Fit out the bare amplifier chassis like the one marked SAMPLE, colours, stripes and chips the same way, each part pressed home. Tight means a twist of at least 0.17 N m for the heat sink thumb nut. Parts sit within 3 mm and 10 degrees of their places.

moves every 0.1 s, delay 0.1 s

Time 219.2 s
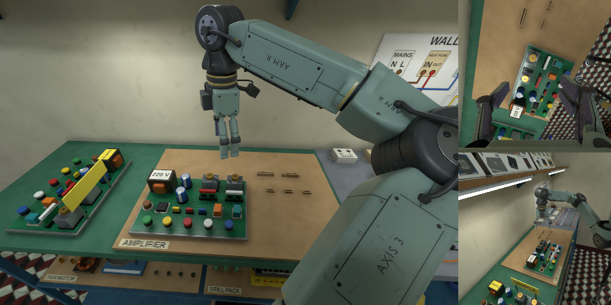C538 R497569350500600501529501404090e563536295 E504538

hold
hold
hold
hold
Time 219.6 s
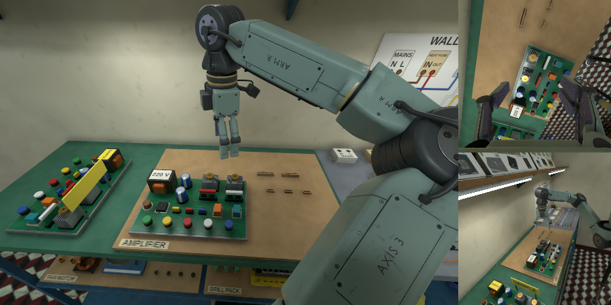C538 R497569350500600501529501404090e563536295 E504538

hold
hold
hold
hold
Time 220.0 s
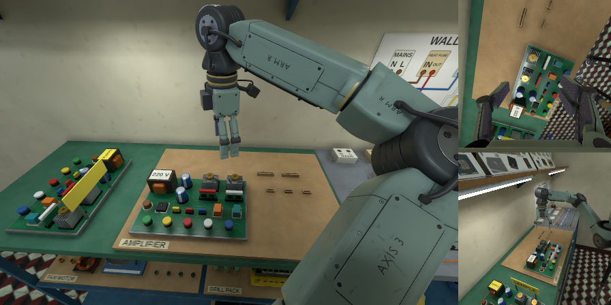C538 R497569350500600501529501404090e563536295 E504538

done
